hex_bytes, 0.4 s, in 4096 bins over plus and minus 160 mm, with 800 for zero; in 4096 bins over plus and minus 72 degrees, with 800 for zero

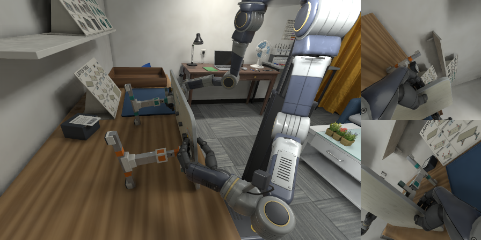R -12 387 853, 21 10 -97, -97 16 -20, 20, tips 15 29 124, 21 65 125, 4 62 125, -12 64 122, -28 66 109. L 53 286 364, -16 -21 97, 98 -16 13, 18, tips 15 -31 124, 21 -64 125, 4 -63 125, -12 -64 122, -28 -66 110. Base. Camera 1298, 3 51 86, 100 -5 0

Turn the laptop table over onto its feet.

800800800800800800E158028328018007AF8018008128068007D07FC7FE7A5800800800800800800800FFF8087CC7F180083B7FC80081380380083D80180B858800800800800
